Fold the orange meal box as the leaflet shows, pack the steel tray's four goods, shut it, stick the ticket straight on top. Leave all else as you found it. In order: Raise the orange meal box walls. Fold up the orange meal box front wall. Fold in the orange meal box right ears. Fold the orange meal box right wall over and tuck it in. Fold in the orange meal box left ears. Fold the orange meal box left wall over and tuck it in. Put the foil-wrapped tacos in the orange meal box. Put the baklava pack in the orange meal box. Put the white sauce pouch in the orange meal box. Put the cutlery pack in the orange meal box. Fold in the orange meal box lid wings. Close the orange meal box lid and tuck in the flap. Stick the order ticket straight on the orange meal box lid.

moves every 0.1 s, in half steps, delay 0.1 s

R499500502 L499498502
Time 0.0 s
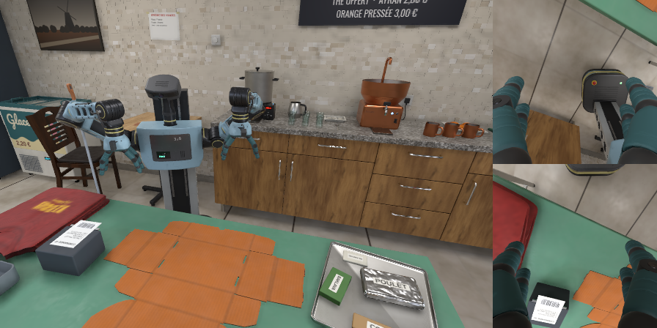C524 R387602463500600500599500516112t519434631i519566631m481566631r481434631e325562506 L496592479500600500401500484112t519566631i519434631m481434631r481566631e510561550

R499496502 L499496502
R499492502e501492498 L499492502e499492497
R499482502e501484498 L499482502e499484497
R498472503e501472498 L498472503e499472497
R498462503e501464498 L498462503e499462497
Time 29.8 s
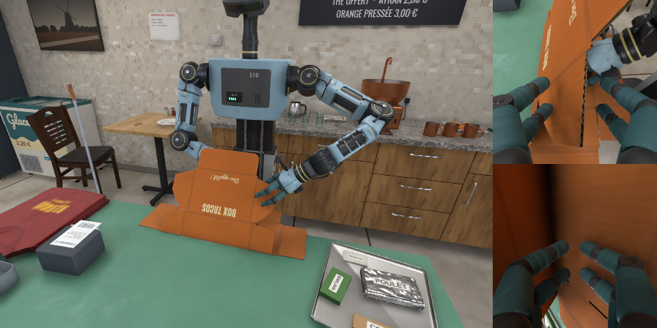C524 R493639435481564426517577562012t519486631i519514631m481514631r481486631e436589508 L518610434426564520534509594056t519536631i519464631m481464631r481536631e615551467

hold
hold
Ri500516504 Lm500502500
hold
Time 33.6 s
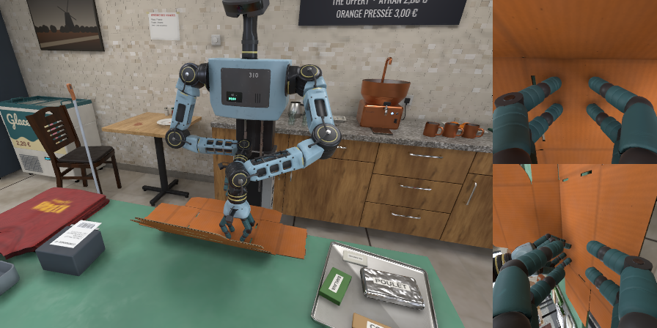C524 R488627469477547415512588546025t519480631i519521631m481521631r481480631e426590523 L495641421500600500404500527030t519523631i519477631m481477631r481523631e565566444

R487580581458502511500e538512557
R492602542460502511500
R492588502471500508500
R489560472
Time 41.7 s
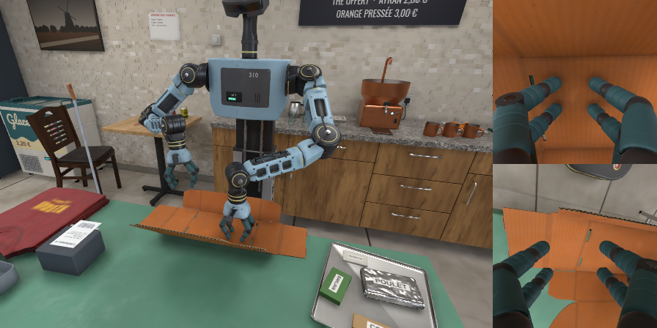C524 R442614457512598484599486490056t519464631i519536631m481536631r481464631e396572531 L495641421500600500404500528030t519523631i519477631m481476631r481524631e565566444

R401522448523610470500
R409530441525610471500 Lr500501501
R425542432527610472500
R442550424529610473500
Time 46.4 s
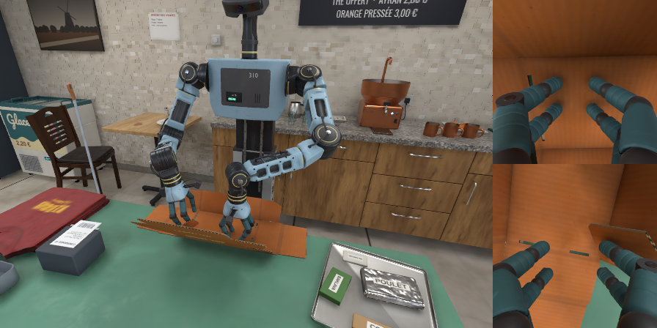C524 R451632431524597499496500400055t519464631i519535631m481536631r481464631e423585507 L495641421500600500404500527029t519523631i519478631m481476631r481523631e565566444

R475504548500506500500 Lr500502501
R447506582500510500500i500502501 Lm500500501r500502501
R415508595500514500500 Li500498501
R391510592500514500500
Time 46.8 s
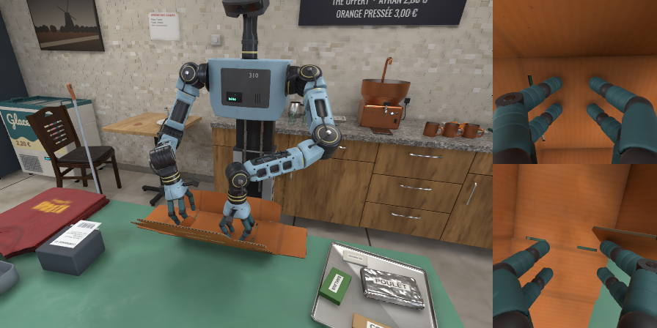C524 R448632437524597498494500400056t519464631i519536631m481536631r481464631e420586513 L495641421500600500404500527030t519523631i519478631m481477631r481523631e565566444

R381510586502516501500i500499500 Li500499501
R393512589502514501500 Lt500499500
R435514605502516501500e476482610
R491520605502514501500 Li500499500
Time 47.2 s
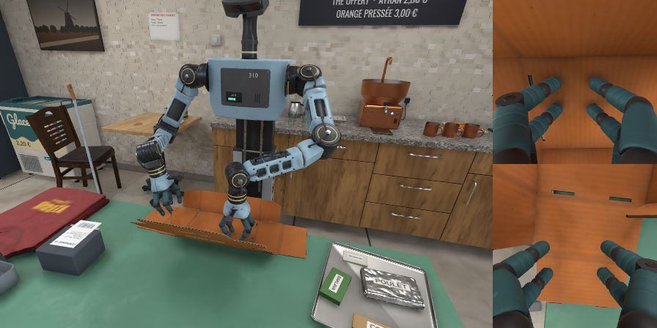C524 R431634451524597496486499401057t519464631i519537631m481536631r481464631e411584529 L495641421500600500404500527030t519523631i519477631m481477631r481523631e565566444

R554528572502516501500
R582528523502516501500
R560518476502520501500 Lr500503501
R521502447500524500500
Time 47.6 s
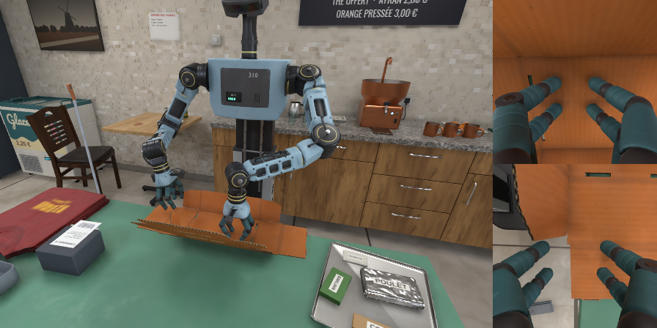C524 R433637463524597494477499403057t519464631i519537631m481536631r481464631e413584542 L495641421500600500404500527030t519523631i519477631m481477631r481523631e565566444

R498486435500534500500
R498474431500536500500
R518470429500528500500 Lt500500501
R541472431
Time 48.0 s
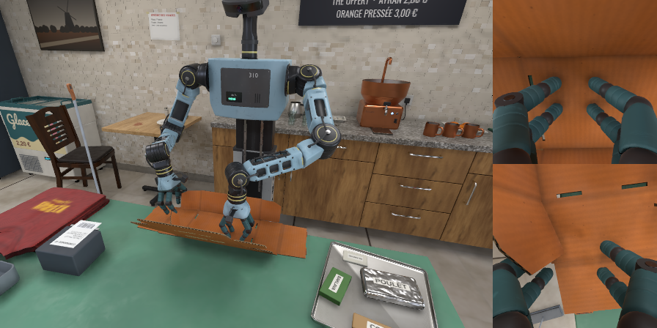C524 R436637454522597491462500407058t519463631i519537631m481536631r481464631e417587535 L495641421500600500404500527030t519523631i519477631m481477631r481523631e565566444

R563478440t500502500
R578486454
R589496475498502499500 Lt500501500
R585502489t500502500
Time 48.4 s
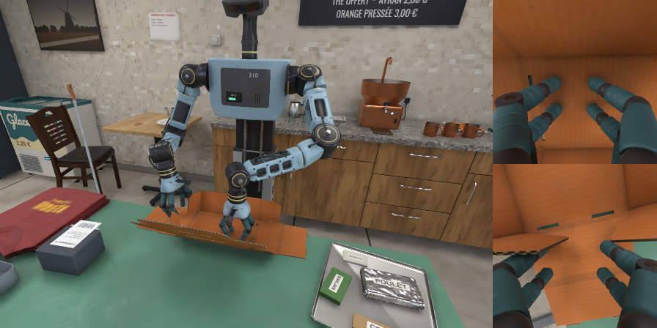C524 R443633445521597490456500410057t519463631i519536631m481536631r481464631e422589525 L495641421500600500404500527030t519522631i519477631m481477631r481523631e565566444

R562504499
hold
hold
Rt500499500
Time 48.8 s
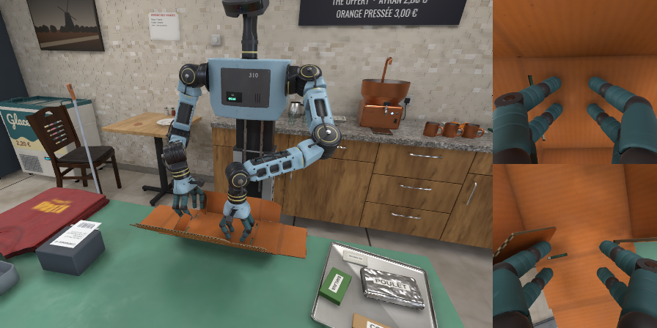C524 R454634443522597489455500410055t518465631i519536631m481536631r481464631e427591523 L495641421500600500404500527030t519523631i519477631m481477631r481524631e565566444

hold
hold
R458500500t500490500i500507500m500508500r500492500
R413498500t500487500i500511500m500509500r500491500
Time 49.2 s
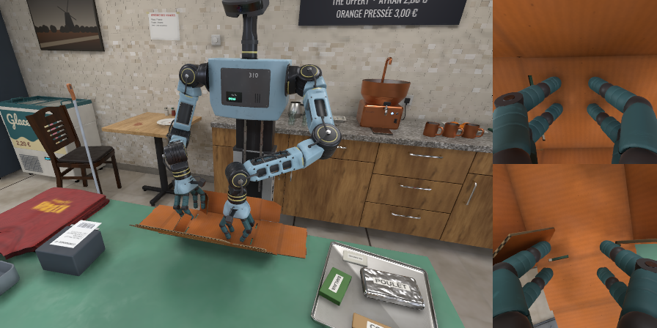C524 R454634443522597489456500410055t518465631i519536631m481536631r481464631e427591523 L495641421500600500404500527030t519523631i519477631m481477631r481523631e565566444

R378496511t500486500i500512499 Lt500501500
R367494528t500490500i500506500 Lr500501500
R373490553t500499500i500501500
R385486575t500503500 Li500501500
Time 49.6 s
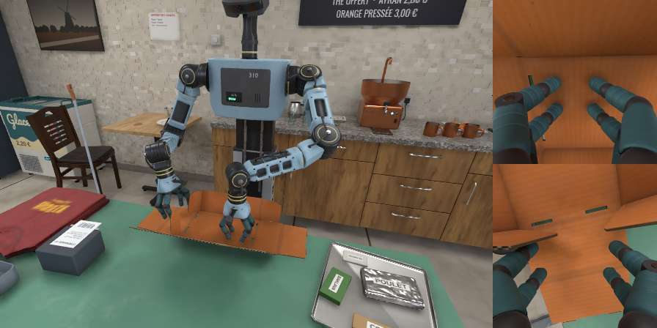C524 R437633445522597489455500410081t518450631i519547631m481544631r481456631e420589526 L495641421500600500404500527031t519523631i519477631m481477631r481524631e565566444

R403482595t500505500
R422486607498500503500i500499500
R450504596479500515500
R475526579454498528500e531464658
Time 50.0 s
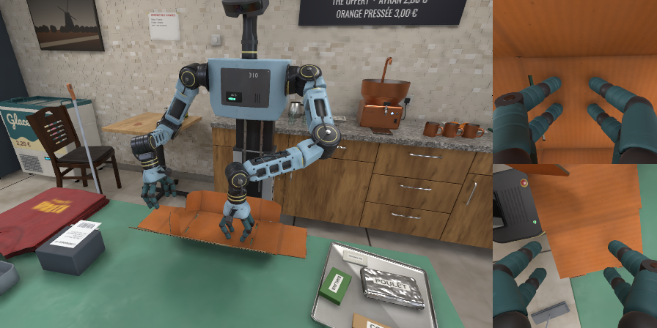C524 R421631459522597487455498411075t518454631i519546631m481544631r481455631e412584540 L495641421500600500404500527030t519523631i519477631m481477631r481524631e565566444

R494542562436498538500
R503548556426498543500 Lr500501501
R504550554422498546500
R504552554421498547500 Lr500500501
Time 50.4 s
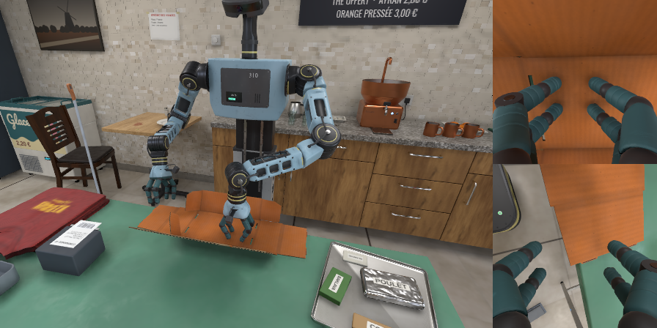C524 R419637468505590457459462417074t518455631i519545631m481545631r481455631e419578564 L495641421500600500404500527030t519523631i519477631m481477631r481524631e565566444

R504554554421498547500
R506554555421498547500
R508556555421498547500
R512560552423498544500 Li500500501
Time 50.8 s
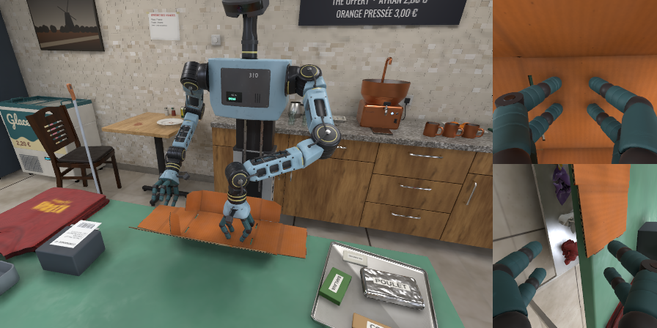C524 R417646476484558420477419446074t518455631i519545631m481545631r481455631e440571581 L495641421500600500404500527030t519523631i519477631m481477631r481523631e565566444

R511572540437498536500
R508582521454498525500
R500568496474500515500
R495546474 Lt500499500
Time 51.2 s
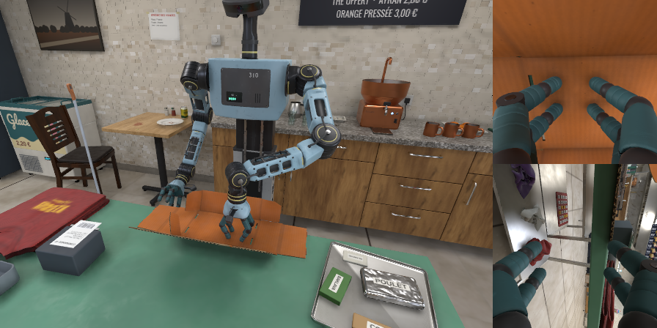C524 R418657480477529407492404472074t518455631i519545631m481545631r481455631e446579573 L495641421500600500404500527030t519524631i519477631m481477631r481523631e565566444

R496522472 Li500499500
hold
R500502493
R501500498500500500500
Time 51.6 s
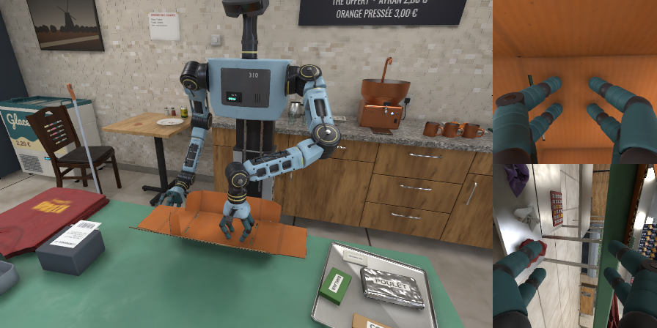C524 R417660477477527407493404473074t518455631i519545631m481545631r481455631e446582569 L495641421500600500404500527030t519523631i519477631m481477631r481523631e565566444

hold
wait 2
R497500486
R494500472
R489500460
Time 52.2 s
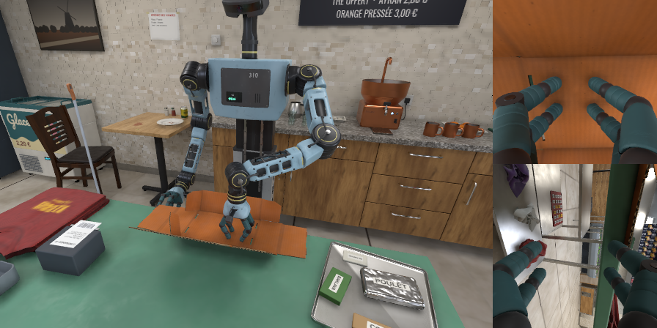C524 R417660476477527407493404474074t518455631i519545631m481545631r481455631e446582569 L495641421500600500404500527030t519523631i519477631m481477631r481523631e565566444

R489494458 Li500499500r500499500
R491464469 Lr500500499
R497430482501500498500
R507404488505500492500
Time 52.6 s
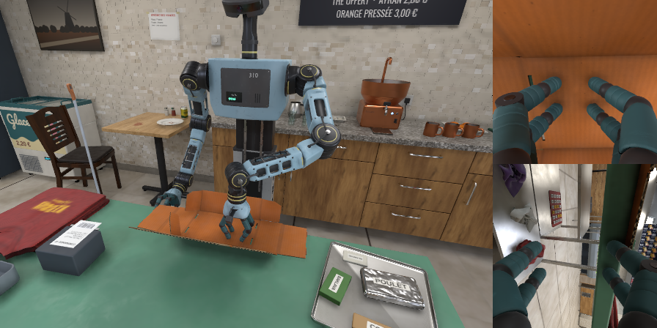C524 R416658471477527407493404474072t518455631i519543631m481542631r481455631e445584566 L495641421500600500404500527030t519523631i519477631m481477631r481523631e565566444

R518394490512498481500m500505501 Lt500501500i500499500r500500501
R536396494516498467500i500503500m500503500 Lm500500499r500500501
R552400497517496457500i500504500 Lm500499500
R565406493517494450500
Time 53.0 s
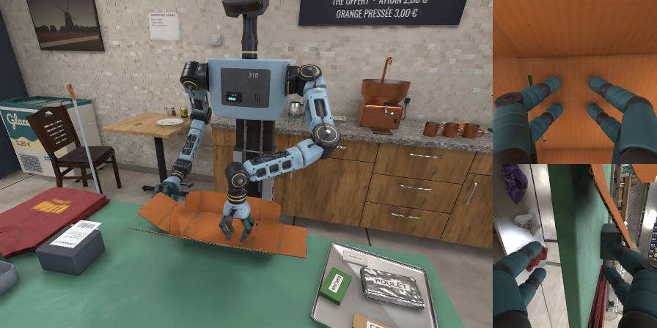C524 R420641469482537409480408466072t518455631i519543631m481545631r481455631e444574579 L495641421500600500404500527030t519523631i519477631m481477631r481523631e565566444

R576414491517492447500
R584424486517490447500i500504500
R589432485517488447500 Lm500500501
R595440484518486452500
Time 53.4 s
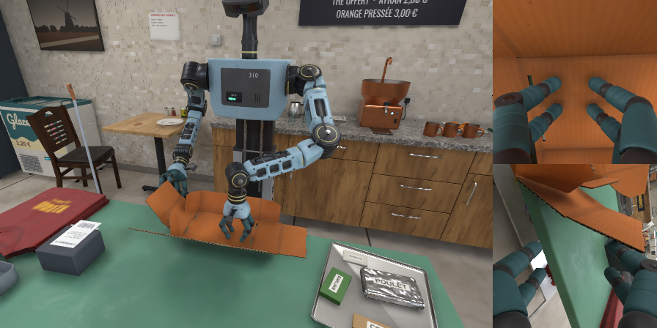C524 R430629468495548412459419458074t518455631i519545631m481545631r481455631e439568584 L495641421500600500404500527030t519523631i519477631m481477631r481523631e565566444

R599448484520484461500
R605458483522486480500i500502499
R602468476521486501500 Li500500501
R571480457519480519500i500499499
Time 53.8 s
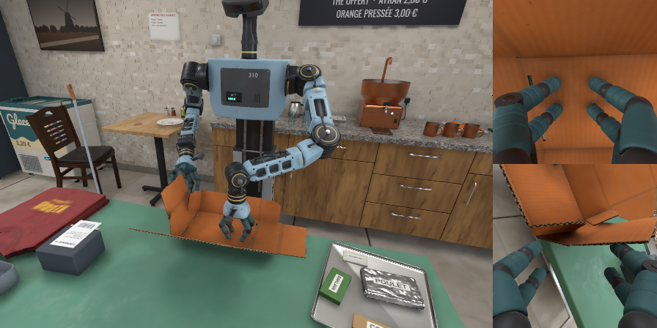C524 R446622466511557418448433446078t518455631i519549631m481545631r481455631e435567584 L495641421500600500404500527030t519523631i519477631m481477631r481523631e565566444

R536490438515472528500t500501500i500495500m500499500r500501500 Lt499501501
R514496431510460532500t500506500i500490501m500489500r500510500
R506500440509452531500i500490501 Lt500499500
R512500458505444529500t500507500i500491501m500490500r500510500
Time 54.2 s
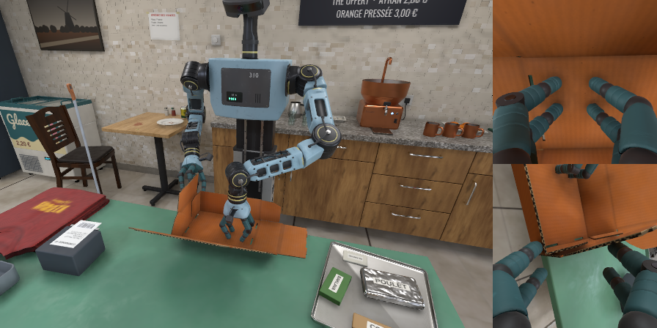C524 R453620458515565425468432435070t518457631i519543631m481541631r481459631e438576576 L495641421500600500404500527030t518523631i519477631m481477631r481523631e565566444

R517502473503438530500t500508500i500491500m500491500r500509500
R522502483501436529500t500508499i500492499m500492499r500508499
R526500488498434529500 Lr500501500
R526500493496434528500t500504500i500496500m500499500r500502500
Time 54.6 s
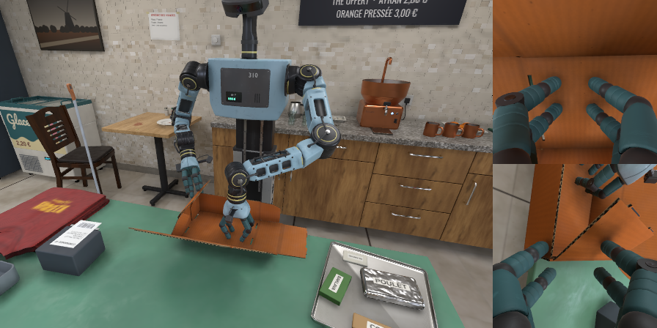C524 R455620454527569433501430429057t518463631i519536631m481531631r481469631e421579565 L495641421500600499404501527030t518523631i519477631m481477631r481522631e565566444

R522500495493436526500t500500501i500500501m500505500r500495500 Lt500501500
R515500498495452520500t500498501i500503501m500509501r500492501
Rt500497500r500492500
Ri500502500 Lr500502501
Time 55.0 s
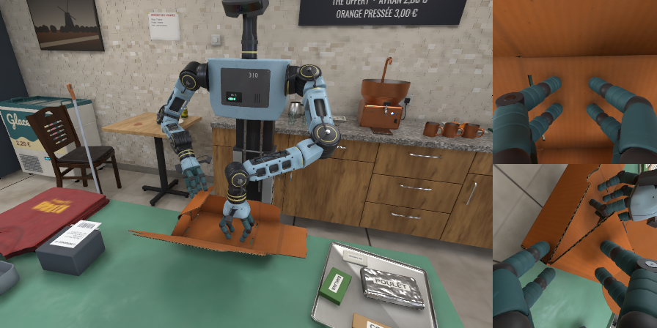C524 R459620453537572441532430436058t518463631i519537631m481534631r481466631e407576555 L495641421501600499404501527030t518523631i519477631m481477631r481523631e565566444

Rt500498500
Rr500499500
Li500500499
Rt500501500
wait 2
L502504504i500500501
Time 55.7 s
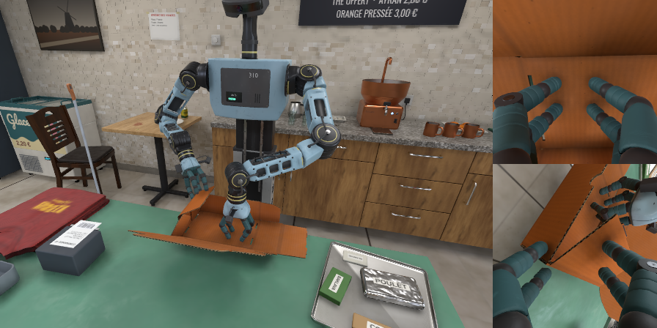C524 R459620453538572442535430437061t518462631i519539631m481538631r481462631e405575554 L495641421500600500404500527030t518523631i519477630m481477631r481523631e565566444

Ri500499500 L502498504
L502494504
L507482504t500506500i500494500m500494500r500509501
L527446502498500503500t500513500i500487500m500487500r500515500
L551410501496498510500r500512499
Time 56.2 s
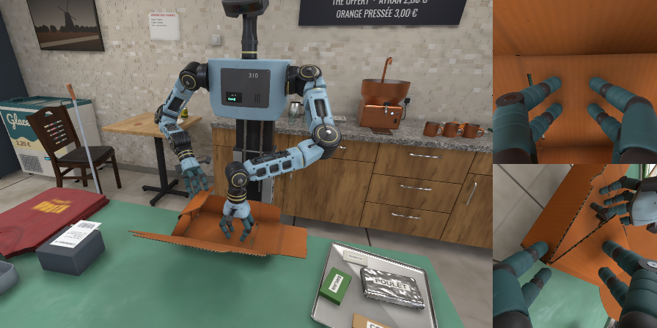C524 R459620453538572442535430437061t518462631i519539631m481538631r481462631e405575554 L495640421500600500404500527035t518526631i519475631m481475632r481527632e567566444

L586400490491496525500r500507499e638456508
Ri500498500 L616410476488492542500e681446535
L638430463485490554500e701434566
L651448455484488560500e697422592
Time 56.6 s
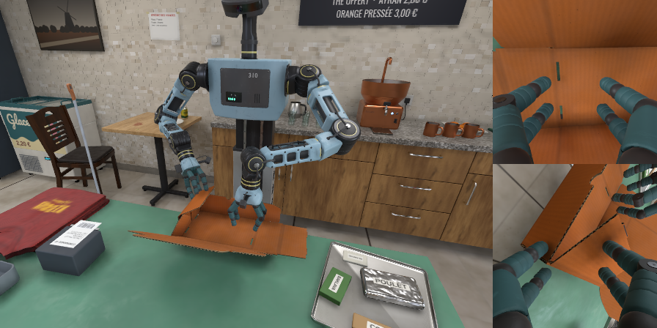C524 R459620453538572442535430437061t518462631i519539631m481538631r481462631e405575554 L508626419486599495404488525056t518536631i519465631m481464631r481536631e591558448

Ri500497500 L654456450483488565500
L645462442482488567500
L606466420482488567500
L555476396482488567500
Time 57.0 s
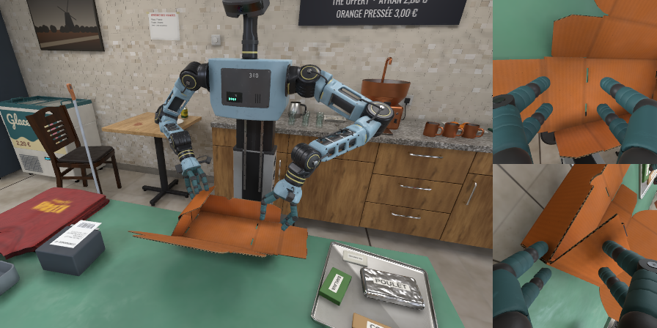C524 R459620453538572442535430437061t518462631i519539631m481538631r481462631e405575554 L527620413458590487411461522056t518536631i519464631m481464631r481536631e611548460

Ri500497500 L494488376482488567500
Ri500496500 L446500370483488565500
L417506373484488560500
L407508384486490553500
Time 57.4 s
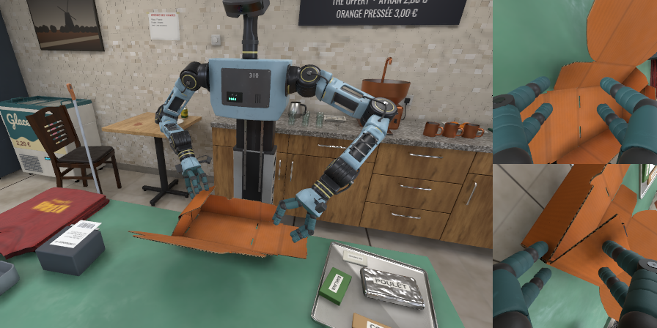C524 R459620453538572442535430437061t518462631i519539631m481538631r481462631e405575554 L528617393428565477431431523056t518536631i519464631m481464631r481536631e609554461

L429508418489492536500
L457504455495494520500
hold
hold
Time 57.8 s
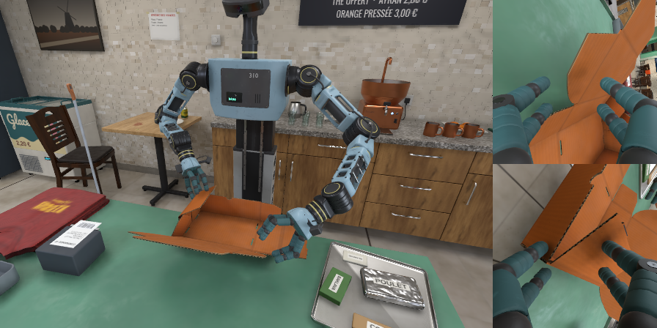C524 R459620453538572442535430437060t518462631i519538631m481538631r481462631e405575554 L518617380418549472444421524056t518536631i519464631m481464631r481536631e600564458

hold
hold
hold
hold
Ri500496500 L476502485502498501500
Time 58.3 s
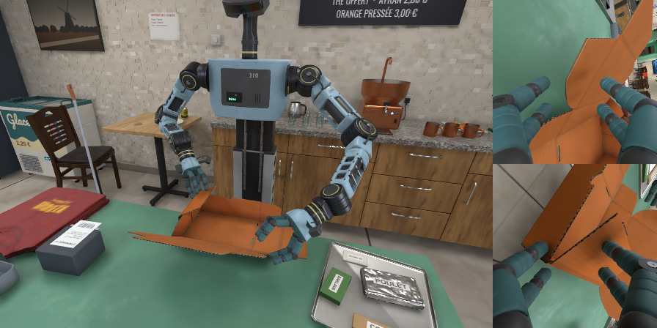C524 R459620453538572442535430437060t518462631i519538631m481538631r481462631e405575554 L517617380417548471445420524056t518536631i519464631m481464631r481536631e599564458

Rt501500500 L455504470
L437502461502496501500
L436502463
Rt499500500 L437498468
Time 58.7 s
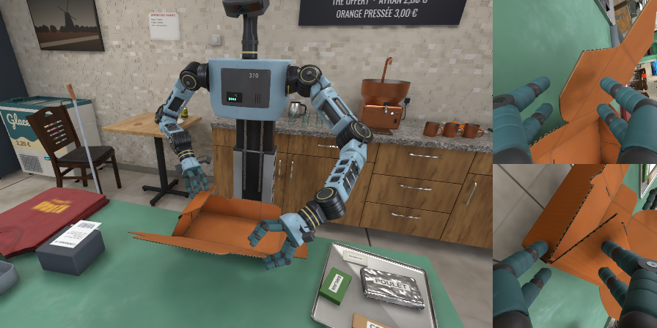C524 R459620453538572442535430437059t519462631i519538631m481538631r481462631e405575554 L509618374417548470445419522056t518536631i519464631m481464631r481536631e591566454

Rt499500500i500497500 L444496472498502499500
L456488487487514494500
L471478501476528490500
L485472517466540486500
